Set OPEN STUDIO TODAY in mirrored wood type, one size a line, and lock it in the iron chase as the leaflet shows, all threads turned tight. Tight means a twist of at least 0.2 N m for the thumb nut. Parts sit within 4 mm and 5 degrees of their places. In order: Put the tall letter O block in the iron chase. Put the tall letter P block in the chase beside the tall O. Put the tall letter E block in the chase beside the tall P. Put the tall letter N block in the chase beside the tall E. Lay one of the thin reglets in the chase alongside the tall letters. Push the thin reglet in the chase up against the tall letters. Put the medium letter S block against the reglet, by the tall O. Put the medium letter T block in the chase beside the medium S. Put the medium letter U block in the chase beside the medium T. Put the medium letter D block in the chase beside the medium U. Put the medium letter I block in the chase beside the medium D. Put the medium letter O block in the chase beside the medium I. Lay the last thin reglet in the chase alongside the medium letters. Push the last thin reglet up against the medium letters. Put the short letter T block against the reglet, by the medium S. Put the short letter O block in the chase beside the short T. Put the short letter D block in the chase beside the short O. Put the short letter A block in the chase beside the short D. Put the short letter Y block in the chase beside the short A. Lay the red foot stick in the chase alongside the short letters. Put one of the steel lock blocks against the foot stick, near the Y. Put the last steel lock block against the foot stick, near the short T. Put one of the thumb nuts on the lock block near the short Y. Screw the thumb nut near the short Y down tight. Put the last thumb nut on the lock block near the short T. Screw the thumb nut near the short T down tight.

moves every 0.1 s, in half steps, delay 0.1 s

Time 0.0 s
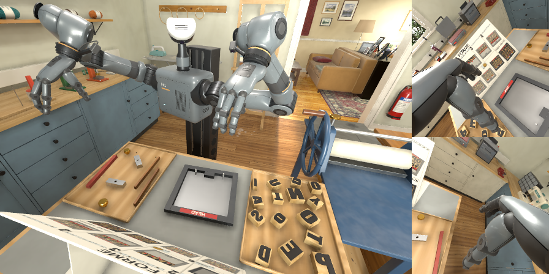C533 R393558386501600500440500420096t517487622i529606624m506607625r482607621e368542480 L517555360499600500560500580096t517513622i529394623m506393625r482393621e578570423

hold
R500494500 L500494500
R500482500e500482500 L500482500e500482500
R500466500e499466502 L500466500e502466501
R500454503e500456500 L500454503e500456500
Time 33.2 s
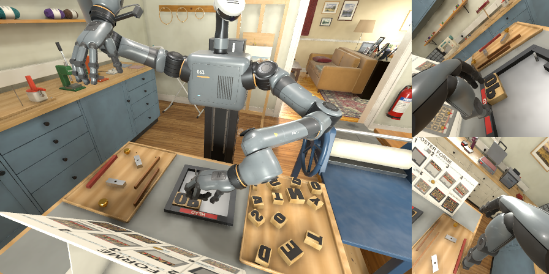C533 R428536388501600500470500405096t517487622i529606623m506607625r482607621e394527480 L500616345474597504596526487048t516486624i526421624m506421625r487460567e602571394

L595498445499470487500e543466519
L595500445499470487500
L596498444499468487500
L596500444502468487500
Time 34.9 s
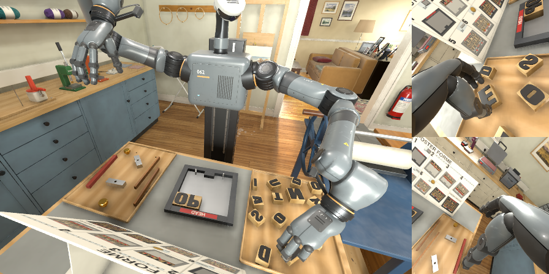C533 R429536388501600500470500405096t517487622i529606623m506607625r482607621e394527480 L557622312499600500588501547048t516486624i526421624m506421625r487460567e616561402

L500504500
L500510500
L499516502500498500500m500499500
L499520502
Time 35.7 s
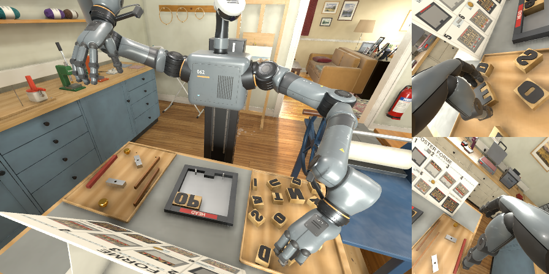C533 R429536388501600500470500405096t517487622i529606623m506607625r482607621e394527480 L557627312499600500588501548057t516490624i527416624m506416624r487460567e616563402

hold
Lt501497500i500503500m500503500
Lt501495500i499506500m500505500
Lt500495500m500505500
Lt500496500i500505500m500505500
Lt500501500i500501500m500505500
Lt500498500m500501500
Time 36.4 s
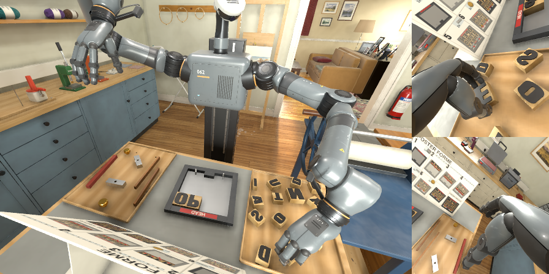C533 R429536388501600500470500405096t517487622i529606623m506607625r482607621e394527480 L557627312499600500588501548048t517486624i526422624m506422625r487460567e616563402

Lt500492499i500502500m500502499r500500498
Lt501486499i500505500m500503499r500500497
L500498500t501486498i500506499m500505498r500500497
L500484500t501487498i499508499m500508498r500500497
L500466500t501487498r500500497
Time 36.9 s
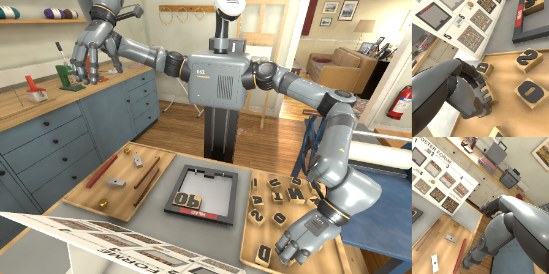C533 R429536388501600500470500405096t517487622i529606623m506607625r482607621e394527480 L557626312499600500588501548046t517484624i526422625m506422624r487460564e616563402

L496450502500504500500r500500497e504474501
L492442507500510500500m500507499r500500497
L481452513500524500500
L466470522500540500500r500499497
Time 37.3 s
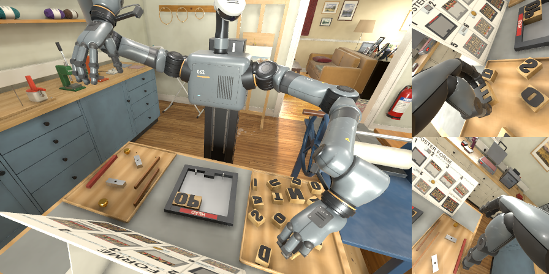C533 R429536388501600500470500405096t517487622i529606623m506607625r482607621e394527480 L556617313499600500589501545045t517484623i526423624m506423624r487460560e616559402

L449488532500560500500
L437496538501574498500
L431500543503582500500r500499499
L427498546502586501500
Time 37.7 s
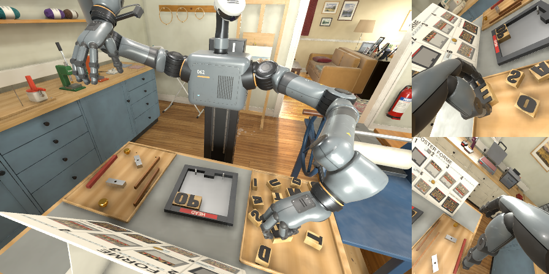C533 R429536388501600500470500405096t517487622i529606623m506607625r482607621e394527480 L546613319499600500600501505045t517484623i526423625m506423625r487459558e610561397

L424498549500588500500e422508460
L424500549500588500500e416502463
L427500548501588498500e407498464
L427500548501588498500
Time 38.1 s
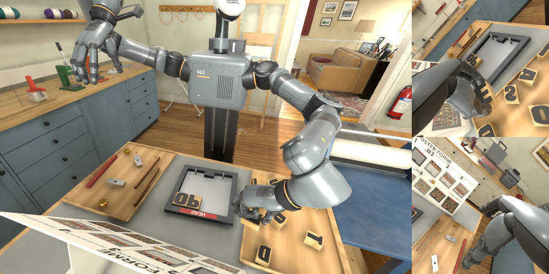C533 R429536388501600500470500405096t517487622i529606623m506607625r482607621e394527480 L531613329498600500582501443045t517484623i526423625m506423625r487458557e594563388

L426498547501588498500
L426500547500586500500e403490483
L428500547498584499500e409470488
L434500543498578499500e413460493
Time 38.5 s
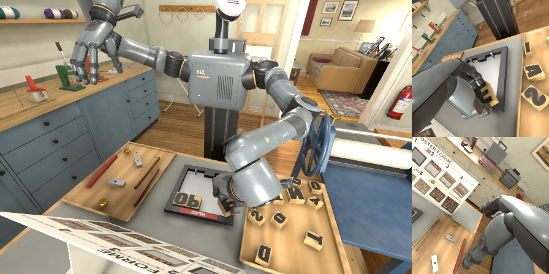C533 R429536388501600500470500405096t517487622i529606623m506607625r482607621e394527480 L517613338499600501538501408045t517484623i526423624m506423625r487458557e574562383

L447508535500564500500e427464498
L461522526500546500500e446476503
L479530515500526500500e468494504
L491530506500512500500
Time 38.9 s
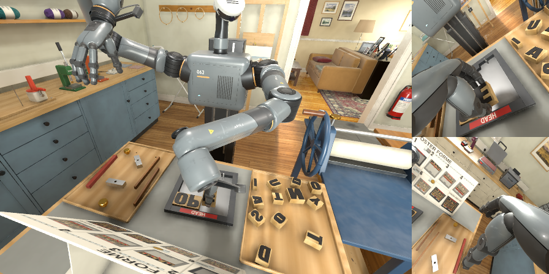C533 R428536388501600500470500405096t517487622i529606623m506607625r482607621e394527480 L503615347499600500483500401045t517484623i526423624m506423625r487458557e558555382

L499520502
hold
hold
L500500500
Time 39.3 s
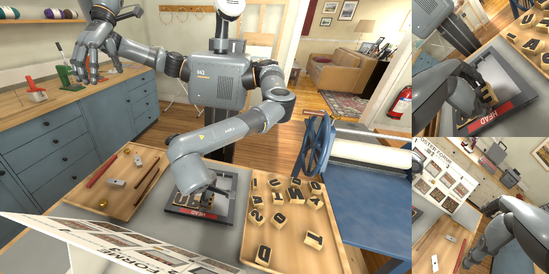C533 R429536388501600500470500404096t517487622i529606623m506607625r482607621e394527480 L502620348499600501478500403045t517484623i526423624m506423625r487458557e556557383

L500502500
L502510501497500500500
L503518502493500502500
L504522505492500501500
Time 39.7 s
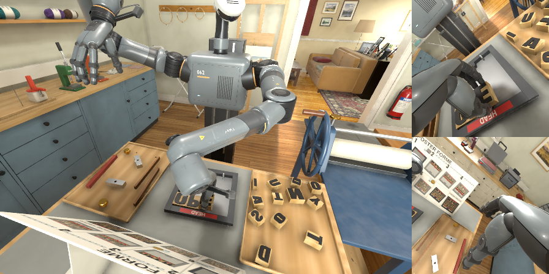C533 R428536388501600500470500405096t517487622i529606623m506607625r482607621e394527480 L502621348499600499478499403045t517484623i526423624m506423625r487458557e556557382

L501520506493498502500
L500518503496498502500
L500516500497500500500
L497508500
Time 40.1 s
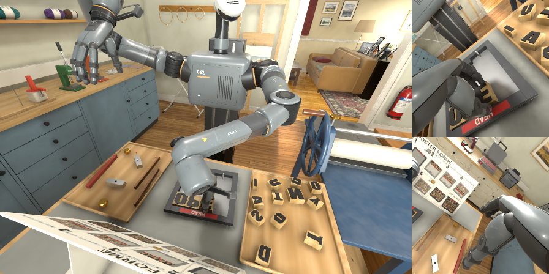C533 R429536388501600500470500405096t517487622i529606623m506607625r482607621e394527480 L503626348498600495479494402045t517484623i526423625m506423625r487458557e560558382

L497502500
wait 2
Lt501490499i500505500m500505499r500499500
Lt500497500i500502500m500502500
Lt500501500i500499500m500499500r500501500
L500500500t500501500i500499500m500499500r500501500
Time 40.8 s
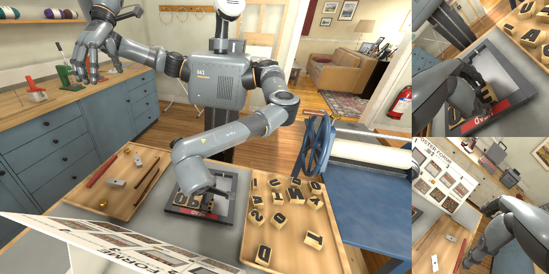C533 R429536388501600500470500405096t517487622i529606623m506607625r482607621e394527480 L502626348498600494478494403047t517485624i526423625m506422625r486457557e560559382

Lt500501500i500498500m500498500
Lt500502500i500497500m500497500
Lt500503500i500497500m500497500
Lt500503500
Lr500501504
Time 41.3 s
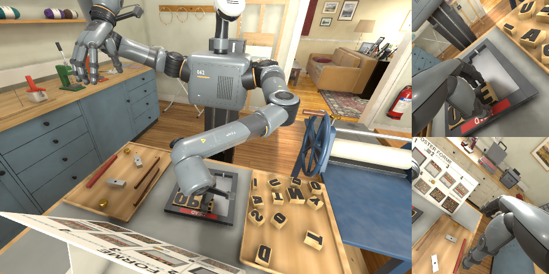C533 R428536388501600500470500405096t517487622i529606623m506607625r482607621e394527480 L502626348498600494478494403053t517489624i527419625m506419625r487458557e560559382

Li500499500m500499500r500501505
L500496500t500499500r500501505
L500484500t500499500r500500506
L503468500
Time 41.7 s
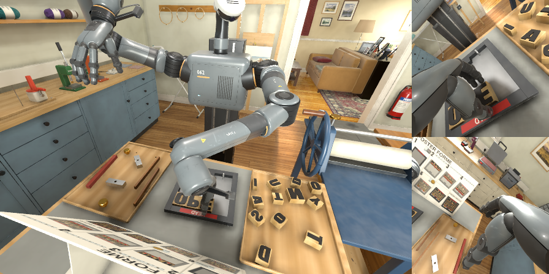C533 R428536388501600500470500405096t517487622i529606623m506607625r482607621e394527480 L502626348498600494478494403055t517489624i527418625m506418625r487460562e560559382

L513456502r500500503
L526454505e534474495
L545468506502498501500e554476497
L564486507503496500500e564484500
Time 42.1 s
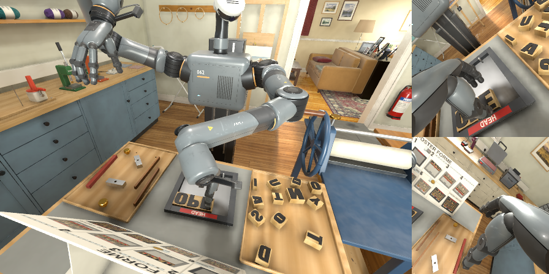C533 R428536388501600500470500405096t517487622i529606623m506607625r482607621e394527480 L506617349498600494478494403055t517489624i527418625m506418625r487460566e564555382

L587496510504494498500e587488507
L602498513503494500500
L613502516503494500500
L614500514504494498500
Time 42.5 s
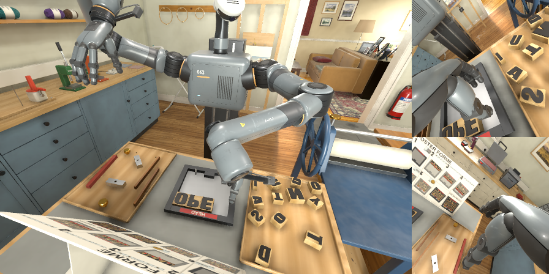C533 R428536388501600500470500405096t517487622i529606623m506607625r482607621e394527480 L525616351498600495482495402055t517489624i527418625m506418625r487460566e582552383

L614500514504494498500e585482533
L612500513506494499500
L614500514506494499500
L614500514503494500500
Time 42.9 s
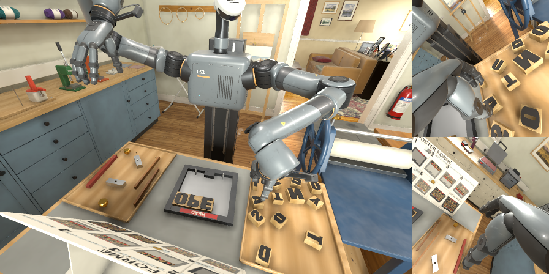C533 R429536388501600500470500404096t517487622i529606623m506607625r482607621e394527480 L550616355498600498487498401055t517489624i527418625m506418625r487460566e602549391

L609500513503494500500
L602500513504494498500
L583506512
L561516508501498498500
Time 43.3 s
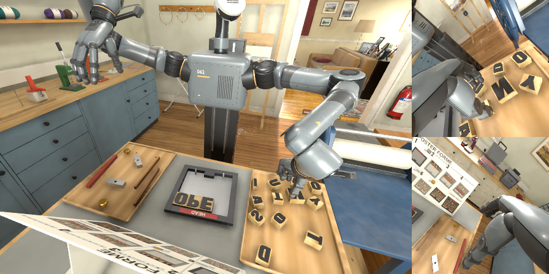C533 R429536388501600500470500404096t517487622i529606623m506607625r482607621e394527480 L573616358499600500491500400055t517489624i527418625m506418625r487460566e615546401

L536526504501498498500e510500510
L517530500e500502500
L506520499
hold
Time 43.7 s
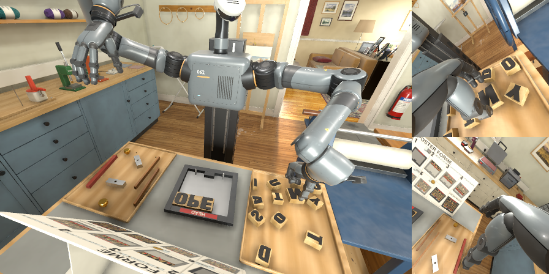C533 R429536388501600500470500405096t517487622i529606623m506607625r482607621e394527480 L580622359499600501492501400055t517489624i527418625m506418625r487460566e618545404

hold
hold
L499508502
L500518500
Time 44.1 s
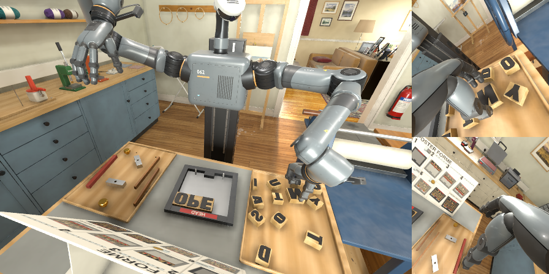C533 R429536388501600500470500405096t517487622i529606623m506607625r482607621e394527480 L580622359499600500492500400055t517489624i527418625m506418625r487460566e618546403

L500522500
L500520500
L502512501
hold
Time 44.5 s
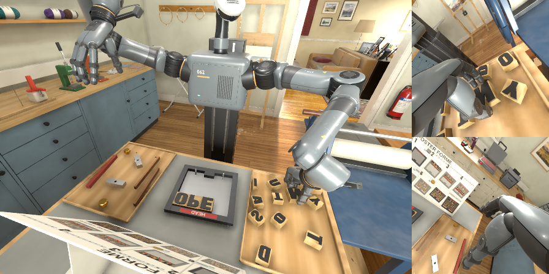C533 R429536388501600500470500405096t517487622i529606623m506607625r482607621e394527480 L579627359499600501492501400055t517489624i527418625m506418625r487460566e618547403

L500500500
hold
Lt500497500i500503500m500503500
Lt500495500i500505500m500505500
Lm500505500
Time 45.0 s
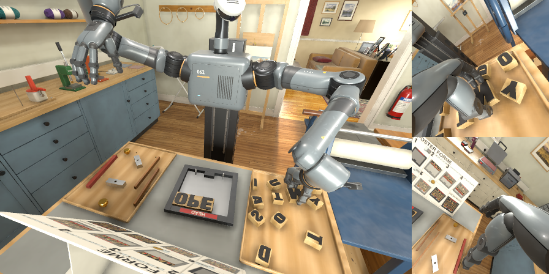C533 R429536388501600500470500405096t517487622i529606623m506607625r482607621e394527480 L580627359499600501492500400052t517488624i527419625m506419625r487460566e618548403

Lt500496500i500505500m500505500
Lt500498500i500501500m500501500
Lt501493499i500503499m500502499r500500499
Lt501487498i500505499m500504498r500500497
Lt501486498i500506499m500506498
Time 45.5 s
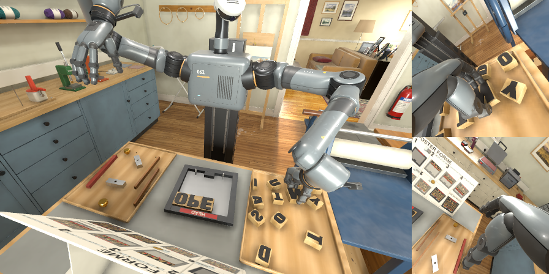C533 R429536388501600500470500405096t517487622i529606623m506607625r482607621e394527480 L580627359499600501492500400046t517485624i526422624m506422625r487460566e618548403

L500496500i499507499m500507498r500500497
L500484500m500507499r500500497
L499468502
L497450500500496500500r500500497
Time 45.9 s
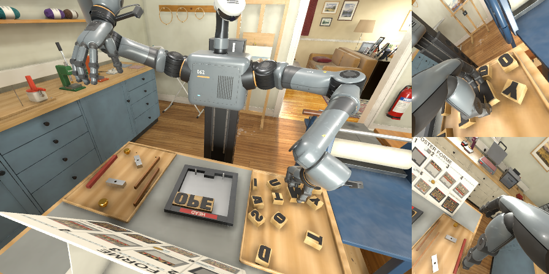C533 R429536388501600500470500405096t517487622i529606623m506607625r482607621e394527480 L579625358499600500492500400045t517484623i526422624m506422624r487460562e618547403

L493440500500490500500
L481452496500476500500r500499497
L468472494502458501500
L453490490502440501500
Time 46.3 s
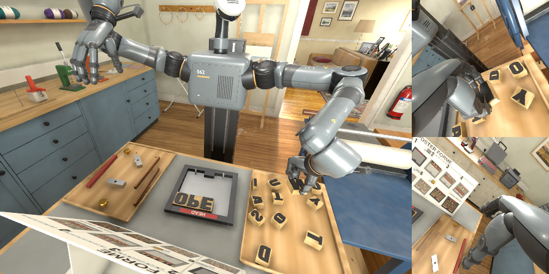C533 R429536388501600500470500405096t517487622i529606623m506607625r482607621e394527480 L577614358499600500505500400045t517484623i526422624m506422624r487459558e619543405

L442498487500426500500r500499499e499490502
L437500488500416500500
L432498487500412500500
L432498487499412502500
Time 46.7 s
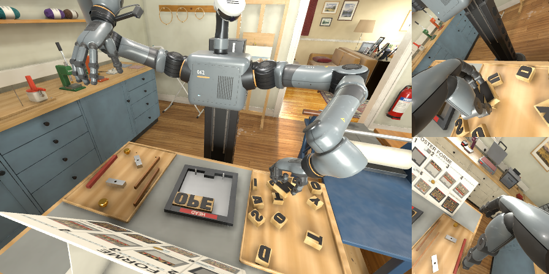C533 R429536388501600500470500405096t517487622i529606623m506607625r482607621e394527480 L564613355500600501558501419045t517484623i526422624m506422624r487458557e619542405

L432498487499410502500
L432500487499410502500
L432500487499412502500
L435500487499414502500e511482518
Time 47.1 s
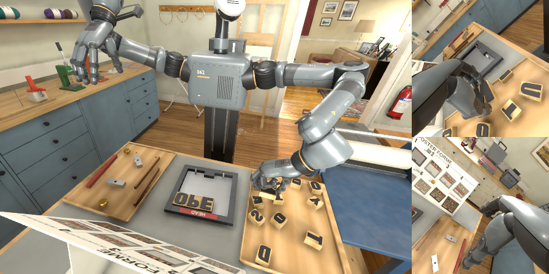C533 R429536388501600500470500404096t517487622i529606623m506607625r482607621e394527480 L551613353500600501593500464045t517484623i526422624m506422624r487458557e622540409

L438500487497418500500e508478516
L444500489497426500500
L449500492498434503500
L450500493498438503500
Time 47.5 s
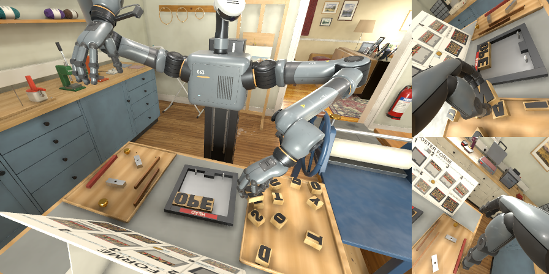C533 R428536388501600500470500405096t517487622i529606623m506607625r482607621e394527480 L537613350501600502596499529045t517484623i526422624m506422624r487458557e623537411

L450500493497440500500
L450500493497440500500e487532478
L450500493497438500500e484550471
L444500491497430500500e469556457
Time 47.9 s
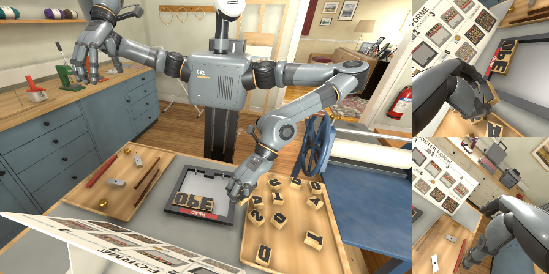C533 R429536388501600500470500405096t517487622i529606623m506607625r482607621e394527480 L527613348500600502573498568045t517484623i526422624m506422624r487458557e621540408

L442500487497424500500
L448510489497434500500
L459522492497450500500
L475530497498470499500
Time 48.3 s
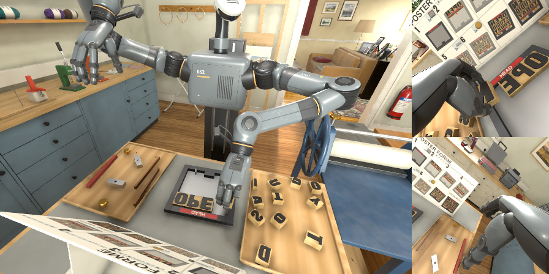C533 R428536388501600500470500405096t517487622i529606623m506607625r482607621e394527480 L516615346499600502532498595045t517484623i526422624m506422624r487458557e612551398

L490532500498486499500
L500520500
hold
L499500502
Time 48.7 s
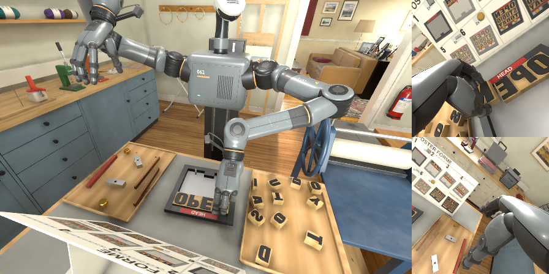C533 R429536388501600500470500405096t517487622i529606623m506607625r482607621e394527480 L514620345500600501522499598045t517484623i526422624m506422624r487458557e607557394

hold
hold
hold
L500506500
L500512500502502501500
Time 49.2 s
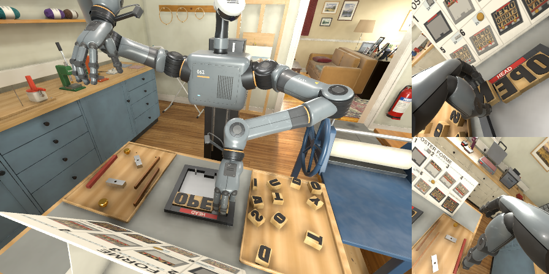C533 R428536388501600500470500405096t517487622i529606623m506607625r482607621e394527480 L513620345500600501522499597045t517484623i526422624m506422624r487458557e607557394

L498512499
L497508500
L497508500
L502508501499500502500
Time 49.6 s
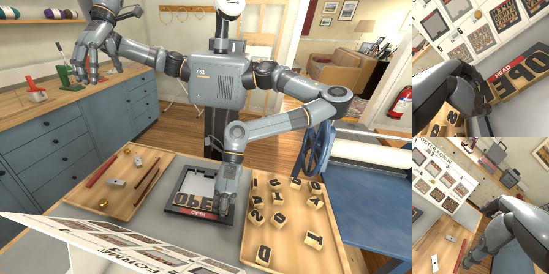C533 R429536388501600500470500405096t517487622i529606623m506607625r482607621e394527480 L513622345499600502523498597045t517484623i526422624m506422624r487458557e607558394

L502510501
L502512501497500500500
L500516500494500501500
L500516503494500501500
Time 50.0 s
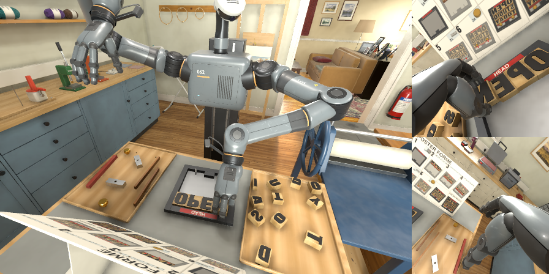C533 R429536388501600500470500405096t517487622i529606623m506607625r482607621e394527480 L513624345498600501523500597045t517484623i526422624m506422624r487458557e607559394

L500510503496500502500
hold
L502502501500500500500
L500502500
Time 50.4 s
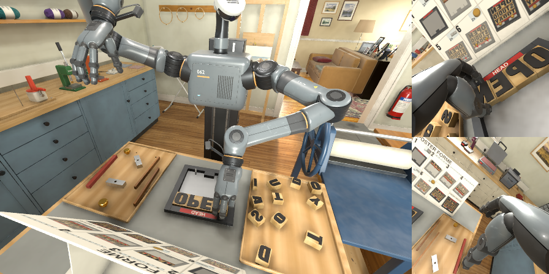C533 R429536388501600500470500405096t517487622i529606623m506607625r482607621e394527480 L513626345497600497523503597045t517484623i526422624m506422624r487458557e607561395

Lt500487498r500499499
R503500500
R510504500501498496500
R518508499502496491500
R527510497501494486500
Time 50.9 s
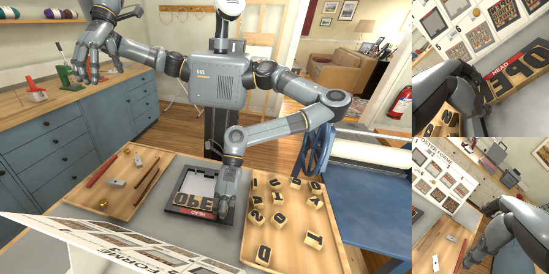C533 R430536388502600500471500404096t517487622i529606623m506607625r482607621e394527480 L513626346498600497523503597045t516484623i526423624m506423624r486457556e607561395

R538512498501492478500
R547516500502492474500
R556516501504492468500e499506502
R562514503506492462500e498506503 Le500492497
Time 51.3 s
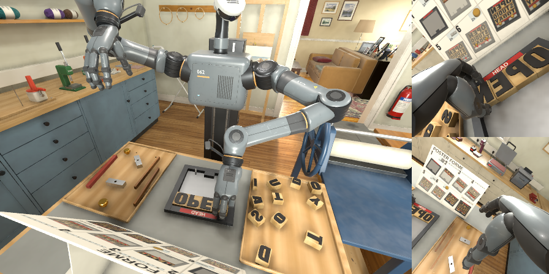C533 R438539388516599501476505403096t517487622i529606623m506607625r482607621e393529480 L513626346498600497523503597045t516484623i526423624m506423624r486457556e607561395

R568508505506492455500e498508503
R572504506508494449500e496512502
R574494507510496443500e495516504
R574484504512500437500e494520501
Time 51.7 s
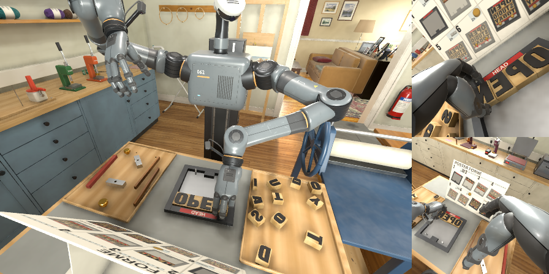C533 R453540389546588508485517402096t517487622i529606623m506607625r482607621e393530480 L513626346498600497523503597045t516484623i526423624m506423624r486457556e607560394

R569474504515504432500e495518504
R560464499519508427500e496516505
R548456493524512423500e494520508
R532450484528516419500e495522506
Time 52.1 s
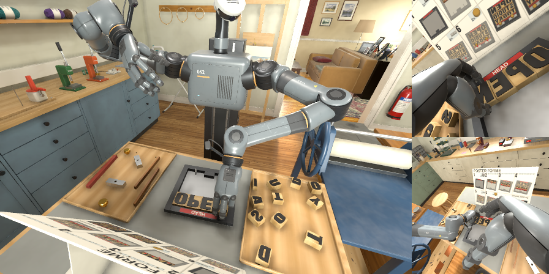C533 R469534391582555515496532406096t517487622i529606623m506607625r482607621e392534480 L513626345498600497523503597045t516484623i526423624m506423624r486457556e607560394

R513446469533522415500e495522506
R492448454541528414500e494524508
R470454436552538406500e495522511
R454468421562548402500
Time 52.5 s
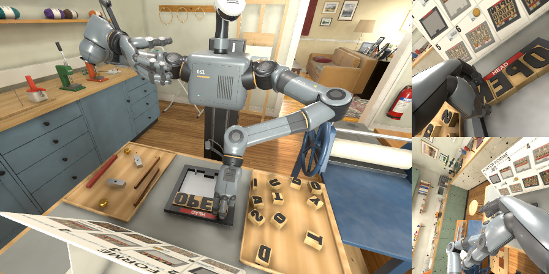C533 R473520384600495507509554416096t517487622i529606623m506607625r482607621e391538481 L513626346498600497523503597045t516484623i526423624m506423624r486457556e607560394

R437492414569554402500 Lt502487498
R426524416575558404500
R416562421582558406500
R410602434586558407500
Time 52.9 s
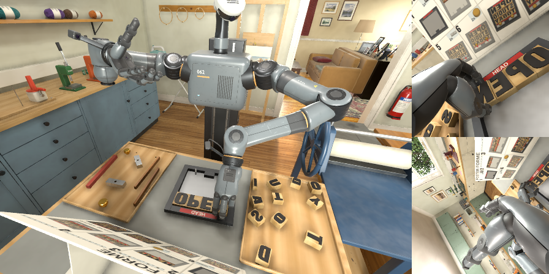C533 R460516365568441456530577444096t517487622i529606623m506607625r482607621e390543483 L513626345498600497523503597045t516484623i526423624m506423624r486457556e607560394

R413640456591560410500
R422670485594562415500e499512514
R435694517595564421500
R453712550597564429500
